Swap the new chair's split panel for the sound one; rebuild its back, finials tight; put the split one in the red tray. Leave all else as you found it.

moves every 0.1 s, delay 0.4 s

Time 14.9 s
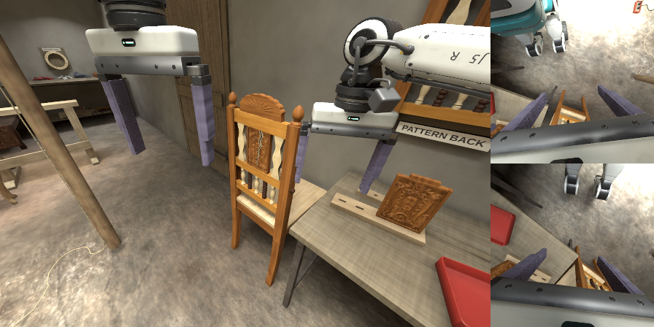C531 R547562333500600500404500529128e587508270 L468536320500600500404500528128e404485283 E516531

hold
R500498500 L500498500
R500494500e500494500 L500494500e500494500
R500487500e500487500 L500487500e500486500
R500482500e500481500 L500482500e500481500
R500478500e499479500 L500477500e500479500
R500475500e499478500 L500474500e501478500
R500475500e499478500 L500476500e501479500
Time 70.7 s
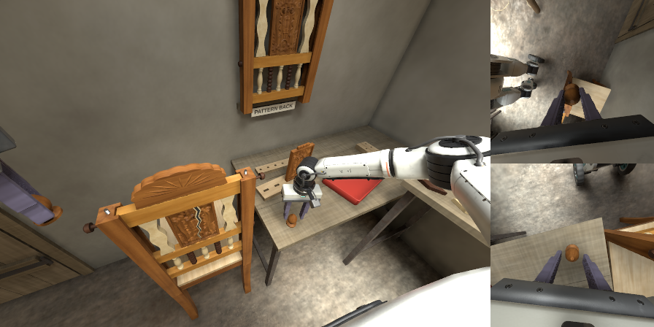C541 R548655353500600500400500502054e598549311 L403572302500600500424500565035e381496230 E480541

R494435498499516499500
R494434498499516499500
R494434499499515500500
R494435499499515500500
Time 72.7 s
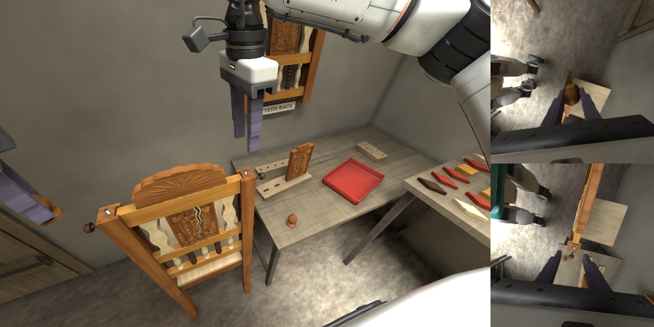C541 R493558335501600500458500591054e564506318 L403572302500600500424500565035e381496230 E480541

R465519488e470504495
R476528493
R484535495
R493542498
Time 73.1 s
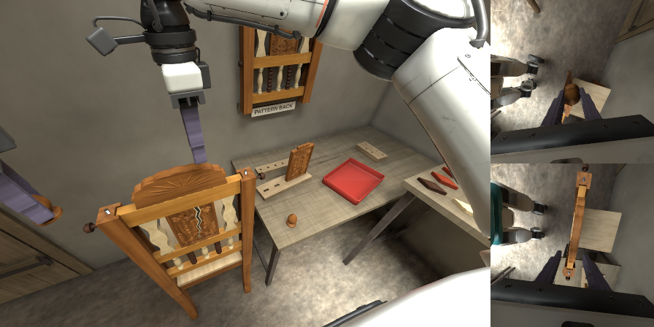C541 R471559328501600500463500593054e546504316 L403572302500600500424500565035e382496230 E480541

R498545500
R500544500
R501540500
R501533500
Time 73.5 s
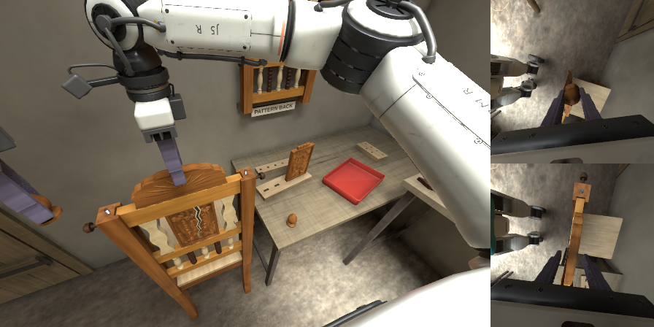C541 R461575325501600500463500593054e536510317 L403572302500600500424500565035e382496230 E480541

R500526500
R500514500
R500504500
hold
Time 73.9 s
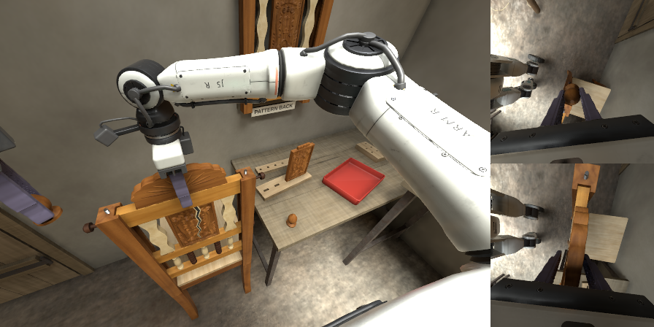C541 R461591325500600500463500593054e536517319 L403572302500600500424500565035e381496230 E480541

hold
R500500500500500500460
hold
hold
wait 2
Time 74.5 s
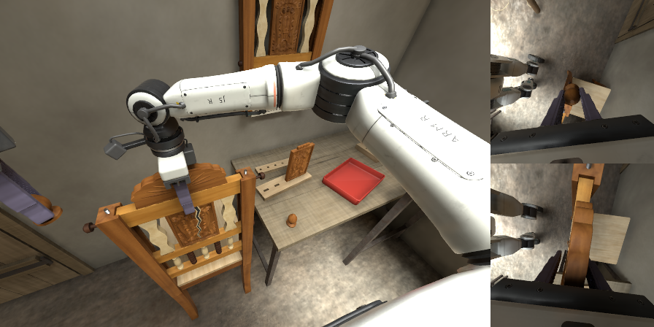C541 R461596325500600500463500593054e536521320 L403572302500600500424500565035e381496230 E480541

hold
R500498500
R500493500
R500487500
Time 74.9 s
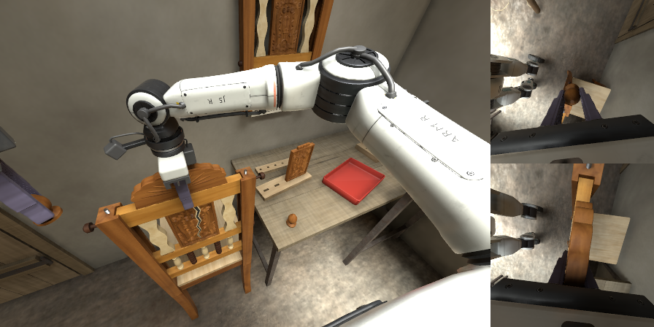C541 R461596325500600500463500593024e536521320 L403572302500600500424500565035e381496230 E480541

R500480500
R500475500
R499470500
R500468499
R500466500
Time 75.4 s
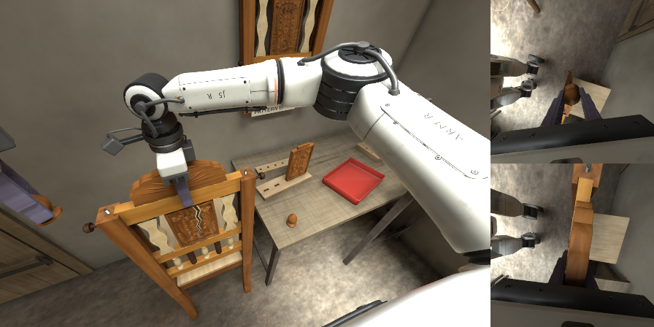C541 R462592325500600500463500593024e536519319 L403572302500600500424500565035e382496230 E480541

R500469500
R500481500
R500493500
hold
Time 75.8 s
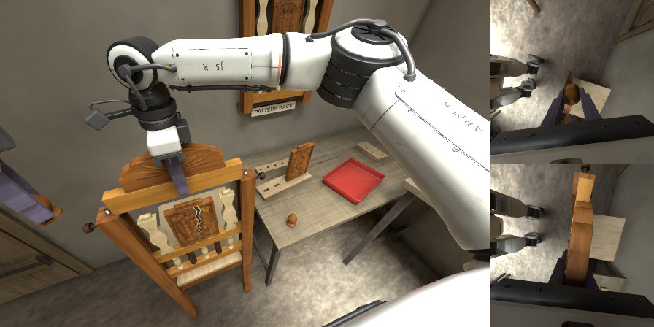C541 R461580325500600500463500593024e536514318 L403572302500600500424500565035e382496230 E480541

hold
R521498496e522494504
R543498493e544493508
R552497493e551495507
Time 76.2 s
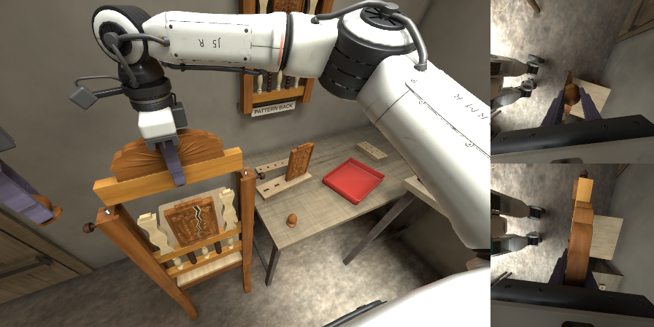C541 R461573325500600500463500593024e536511317 L403572302500600500424500565035e382496230 E480541

R550497494e549498503 L503499501
R549498495e548500500 L510501504
R550499497e548502497 L520501508
R551499500e548504494 L526501510
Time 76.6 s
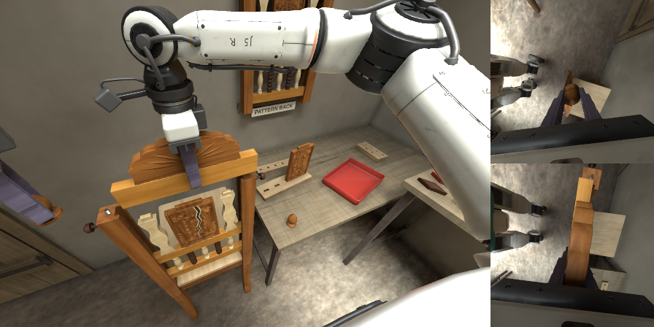C541 R476574322499600501463499593024e551509319 L403572302500600500424500565035e381496230 E480541

R551500502e547507492 L526501510
R550500504e546508489 L525501510
R550500505e546508485 L524501510
R550501505 L520503508
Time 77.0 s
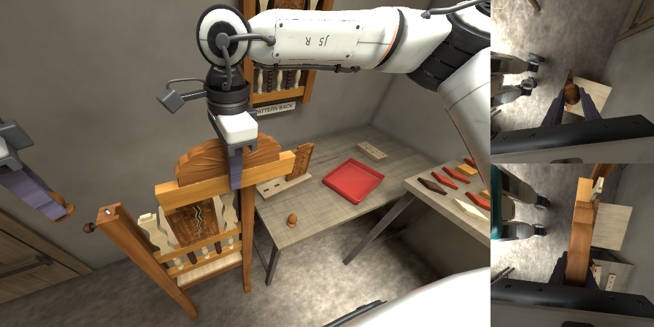C541 R498573321499600500463499593024e573510318 L411572305499600500424500565035e385494235 E480541

R550501504 L514504505
R549501504 L507506502
R549500505 L502508500
R549500505 L500509500
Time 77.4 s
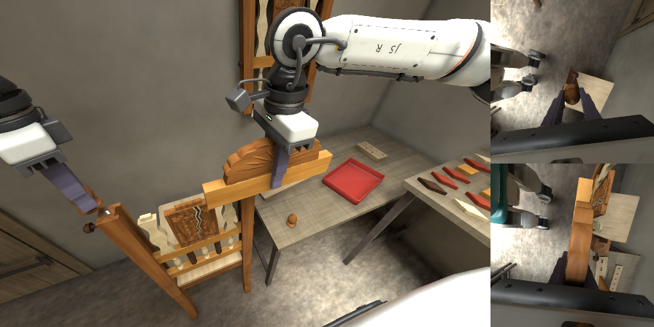C541 R517574323499600500463500593023e589513313 L420573308499600500424500565035e389493240 E480541

R549501505 L500508500
R549501505 L500508500
R546500504 L499508500
R528500502 L499505499
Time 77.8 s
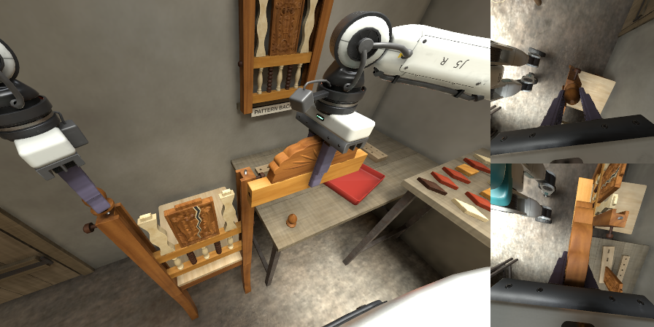C541 R542575325499600500463500593023e612522300 L423577310500600500424500565035e390494243 E480541

R509499501
L500500500
hold
hold
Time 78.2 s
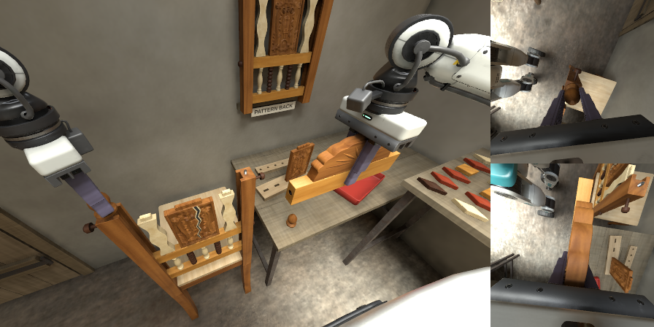C541 R559576326499600500463500593023e621528290 L423580309500600500424500565035e390495244 E480541

hold
L500500500500500500520
hold
hold
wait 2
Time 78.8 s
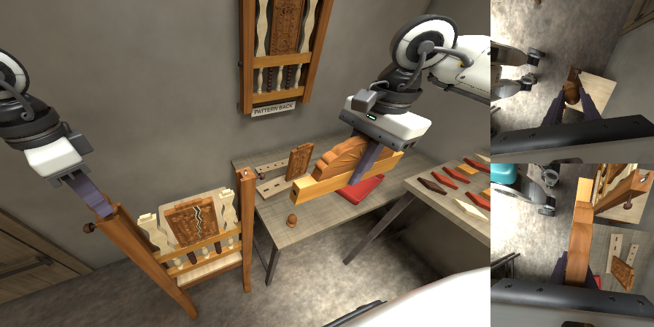C541 R560576326500600500463500593023e622529289 L423580309500600500424500565035e390495244 E480541

hold
L500496500
L500487500
L500481500500502500500
L499479500500505500500
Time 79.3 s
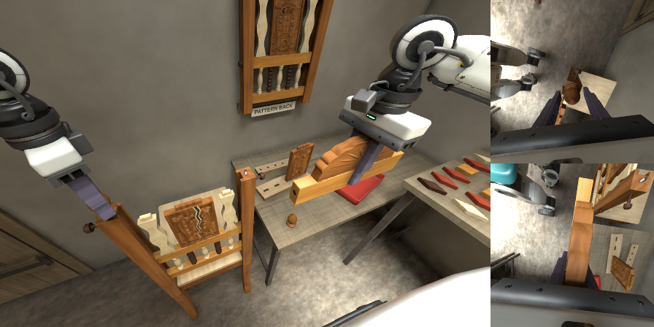C541 R560576326500600500463500593023e622529289 L423580309500600500424500565055e390495244 E480541

L500480500500515500500
L502482500500528500500
L505484502500537500500
L509488503500540500500
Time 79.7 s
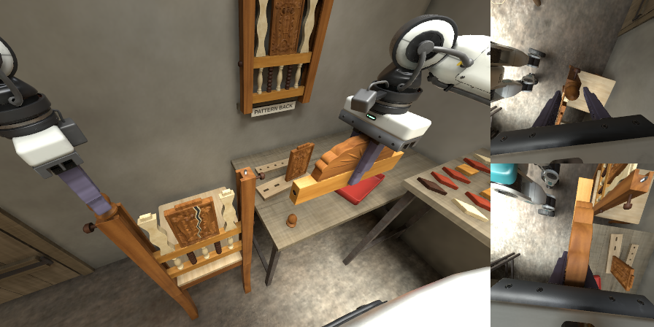C541 R560576326500600500463500593023e622529289 L423573310500600500427500568055e391493243 E480541

L512491505500540500500
L515494507500540500500
L519497508500540500500e508502513
L523500509501540500500e511502515
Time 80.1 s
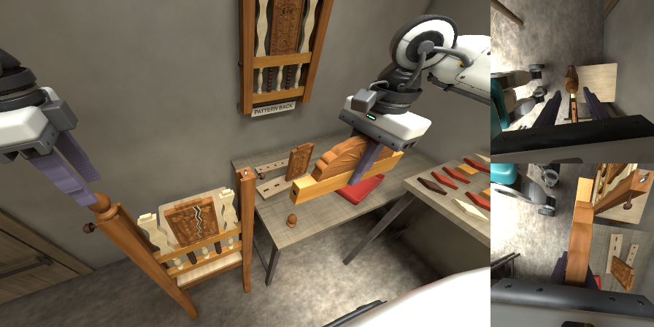C541 R560576326500600500463500593023e622529289 L425566310500600500462500593055e390493243 E480541

L526502510501540500500
L527504511500540500500
L527505511500540500500
L527505511500540500500
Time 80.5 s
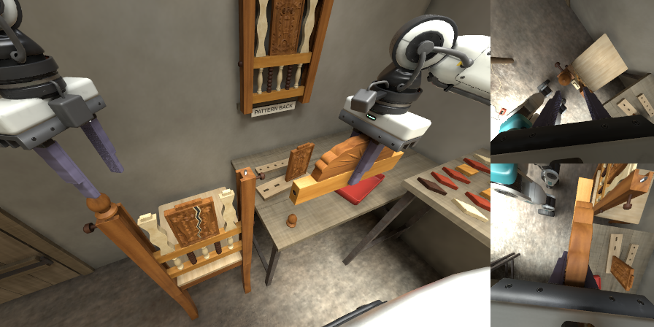C541 R560576326500600500463500593023e622529289 L434564314500600500531500595055e394495250 E480541

L527505511500540499500
L525506510501540499500
L522508509501540500500
L519510508501540500500
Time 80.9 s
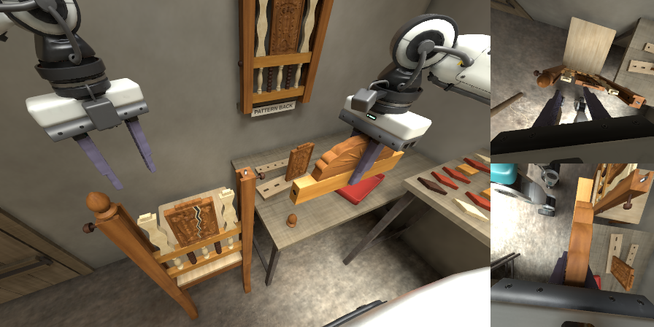C541 R560576326500600500463500593023e622529289 L446566319499600499580501560055e401499259 E480541

L516512506500540500500e509509511
L513514505500540500500e507509509
L509516504501540499500
L507518503501540499500
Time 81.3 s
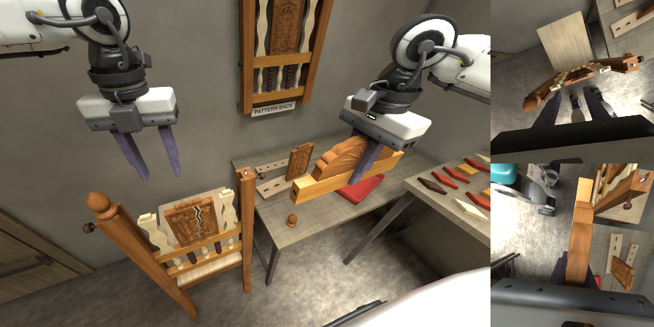C541 R560576326500600500463500593023e622529289 L455569322500600500600500509055e405503265 E480541

L504520502500540500500
L502521501500540500500
L500522500500535500500
L499522499500527500500
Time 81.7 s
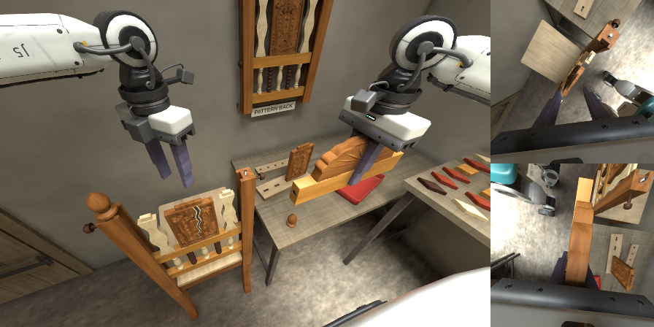C541 R560576326500600500463500593023e622529289 L461577325500600500582500443055e408510270 E480541

L499522499501517500500
L500522500
L500523500500501500500
L500523500
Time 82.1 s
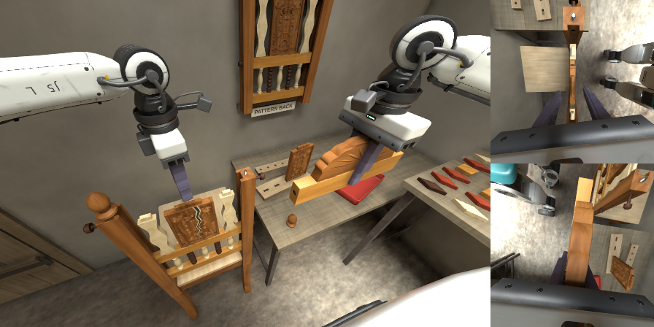C541 R560576326500600500463500593023e622529289 L461585325500600500546500411055e408515272 E480541

L500522499
L500522500
L499523500
L500522500
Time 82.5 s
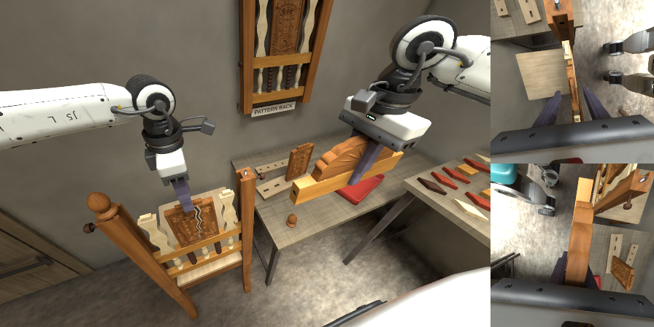C541 R560576326500600500463500593023e622529288 L461597325500600500537500407055e407522273 E480541

L500517500
hold
hold
hold
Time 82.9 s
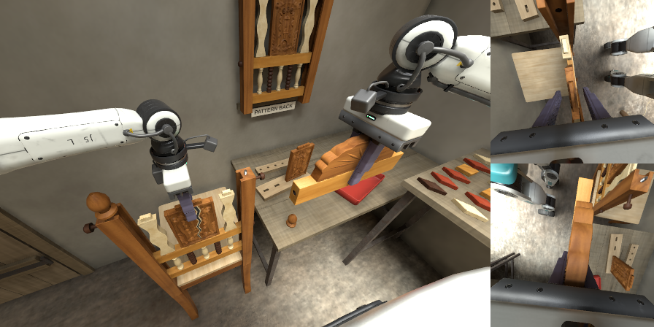C541 R560576326500600500463500593023e622529288 L461607325500600500537500407055e407527274 E480541

hold
L500500500500500500460
L500500499500500500460
L500500499500500500460e501496500
hold
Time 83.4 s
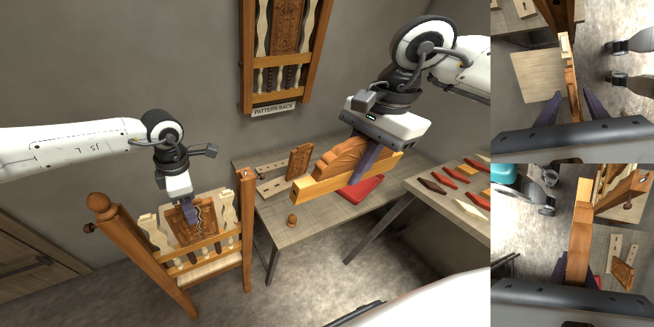C541 R560576326500600500463500593023e622529289 L461609325500600500537500407055e407528274 E480541

L500500500500500500465
L500500500
hold
hold
hold
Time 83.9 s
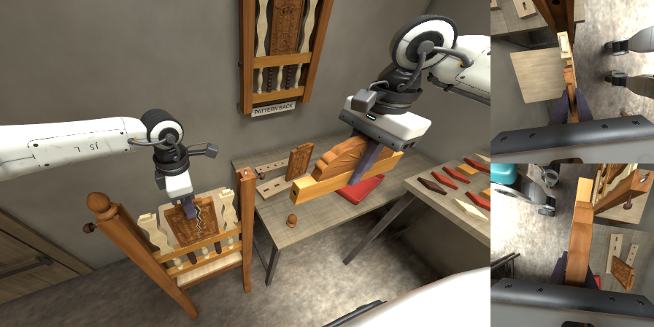C541 R560576326500600500463500593023e622529289 L461609325500600500537500407017e407527274 E480541

hold
L500498500
L500491500
L500481500
L500477500
L501476497
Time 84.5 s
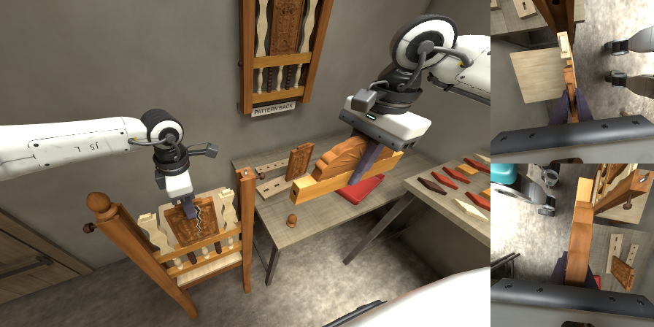C541 R560576326500600500463500593023e622529289 L461609325500600500537500407017e407527274 E480541

L505475487
L509474476
L512473466
L511473461
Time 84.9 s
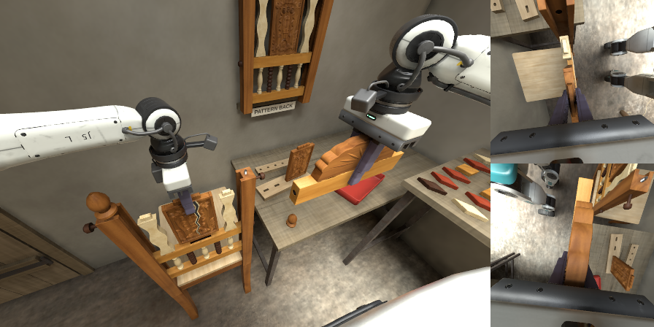C541 R560576326500600500463500593023e622529289 L461601325500600500537500407017e407522273 E480541

L498476461
L482479462
L470481463
L465481465e466491463
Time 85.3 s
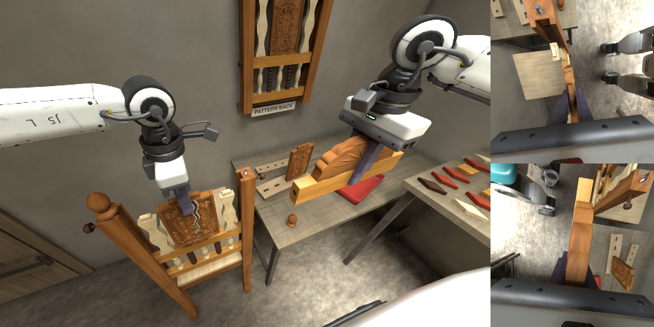C541 R560576326500600500463500593023e622529289 L465589313500600501537501407017e403515269 E480541

L463482465e467494460
L463482465e469498458
L462482465e471501455
L465484468e476503457
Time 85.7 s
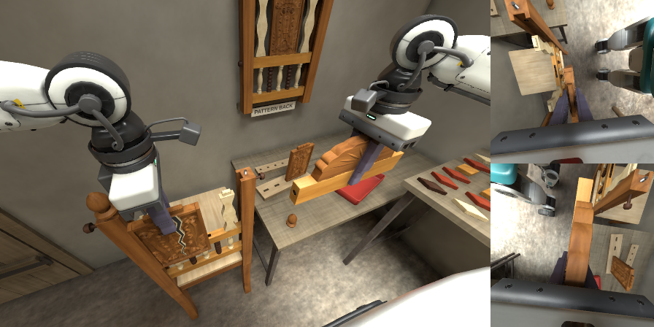C541 R560576326500600500463500593023e622529288 L457580296500600501537501407017e390510256 E480541

L479490480
L493496493
hold
L500500501
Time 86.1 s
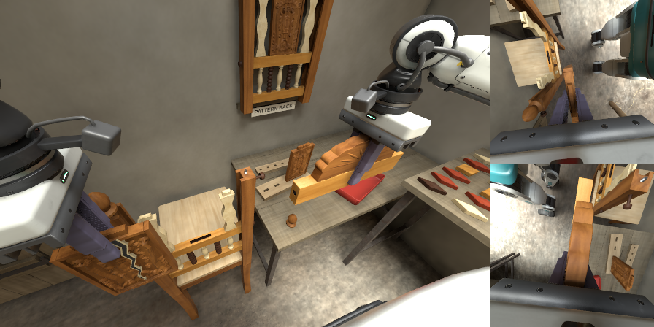C541 R560576326500600500463500593023e622529289 L440572281500600501537501407017e377511236 E480541

hold
hold
B500500498
B500500493
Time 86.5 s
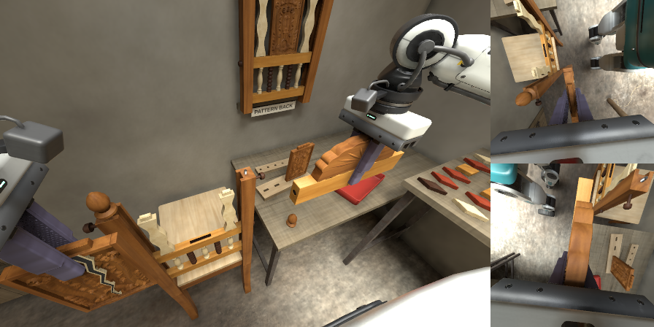C541 R560576326500600500463500593023e622529288 L437571278500600500537500407017e376511234 E480541

B500500486
B500500479
B500500472
B500500465
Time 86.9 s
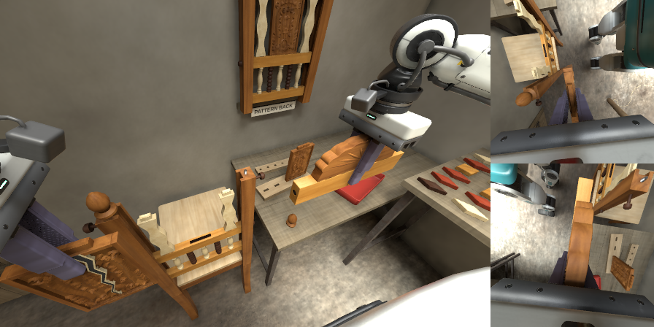C541 R560576326500600500463500593023e622529288 L437571278500600500537500407017e376511235 E480541

R501499499 B500500459
B500500453
B500500447
L501499500 B500500441
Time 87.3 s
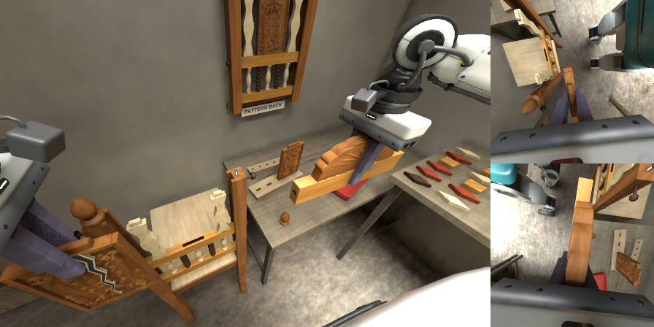C541 R560576326500600500463500593023e622529289 L437571278500600500537500407017e376511234 E480541

B500500436
R501498500 L500499500500501500500 B500500432
B500500429
B500500426
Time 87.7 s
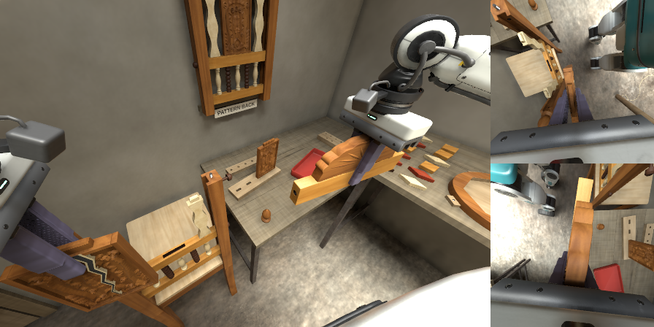C541 R560576326500600500463500593023e622529288 L437571278500600500537500407017e376511234 E480541

B500500423
B500500420
B500500419
B500500419
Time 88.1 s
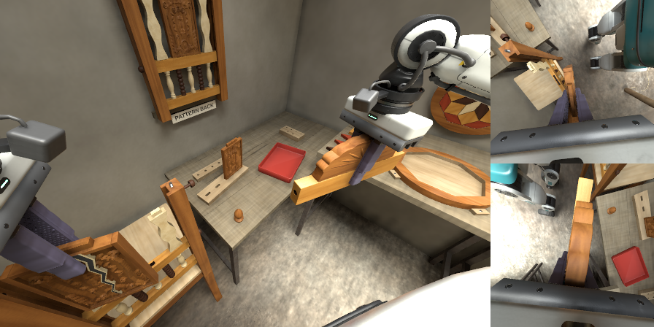C541 R561576326500600500463500593023e624529285 L437571278500600500536500407017e377511239 E480541

R500498499 B500500419
B500500419
B500500420
B500500422
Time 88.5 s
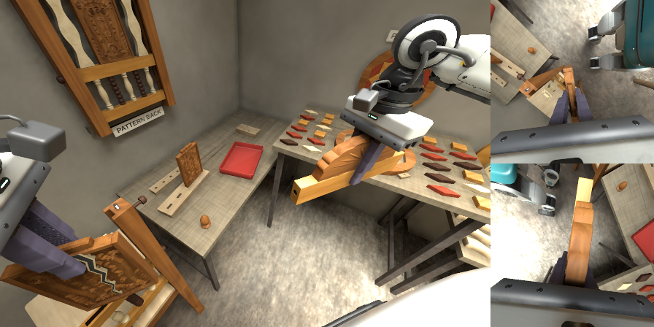C541 R561576326500600500463500593023e624529284 L437571278500600500536500407017e377511239 E480541

B500500425
B500500428
B500500431
B500500435
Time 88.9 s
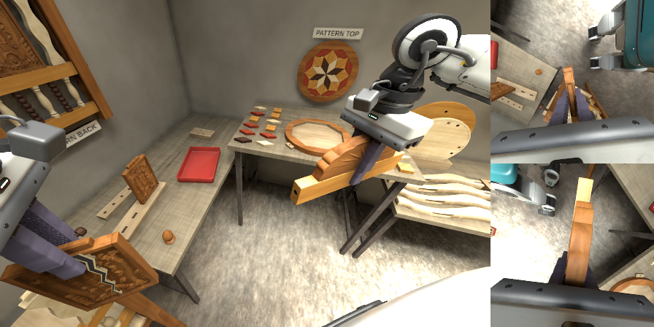C541 R561576326500600500463500593023e624529284 L437571278500600500536500407017e377511239 E480541

B500500440
R499499500 B500500446
B500500452
B500500458
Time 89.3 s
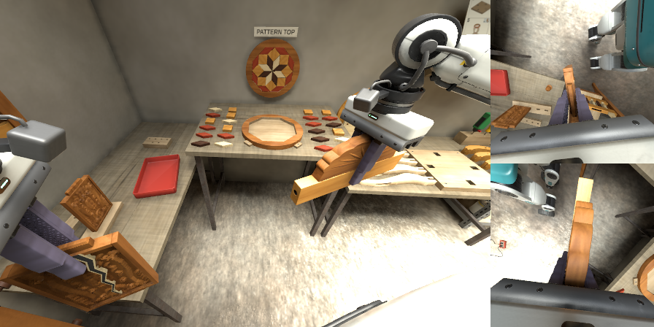C541 R561576326500600500463500593023e624529285 L437571278500600500536500407017e376511238 E480541

B500500464
B500500470
B500500477
R499498500 B500500484
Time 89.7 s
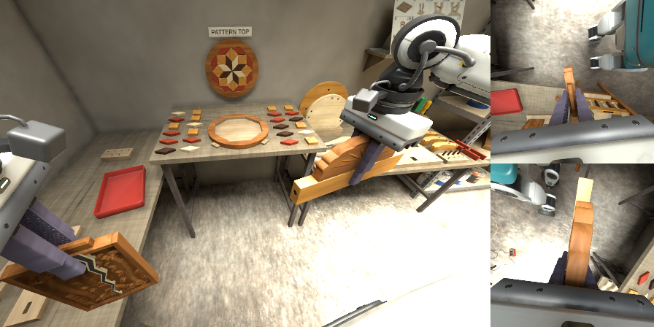C541 R560576326500600500463500593023e623529286 L437571278500600500536500407017e376511237 E480541

L499500499 B500500491
R499498500 B502500497
B510500501
B521500501
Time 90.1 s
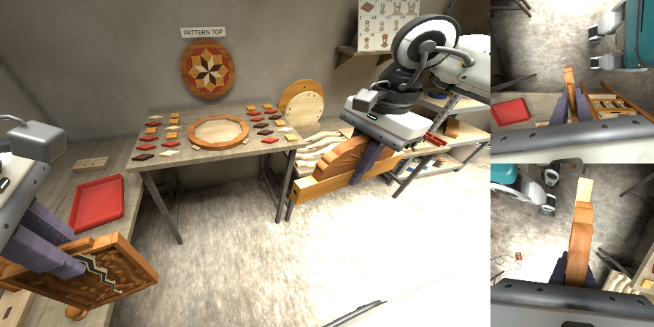C541 R560576326500600500463500593023e622529288 L437571278500600500536500407017e376511235 E480541

B532500500
B542500500
B550500501
B557500501
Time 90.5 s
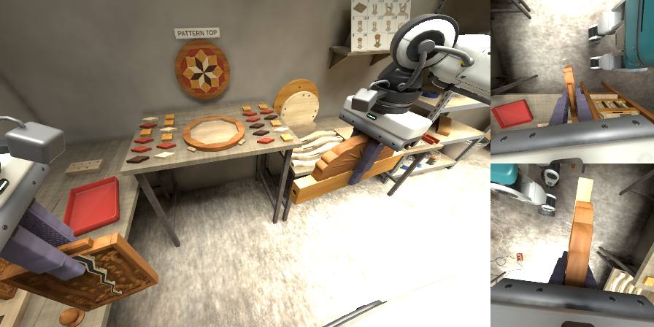C541 R560576326500600500463500593023e621529291 L436571278500600500536501407017e375511237 E480541

B561500501
B564500500
B564500500
B562500501
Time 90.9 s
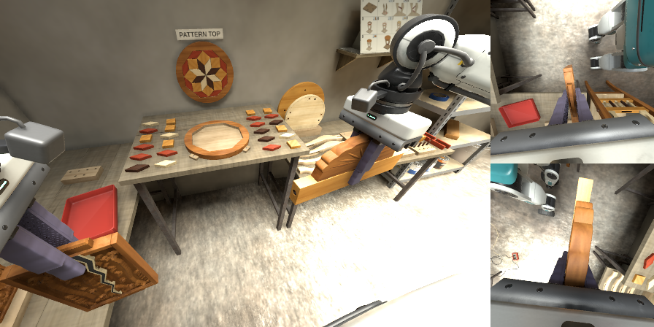C541 R560576326500600500463500593023e621529292 L436571278500600500536500407017e374511238 E480541

B557500501
B551500500
B544500500
B535500501
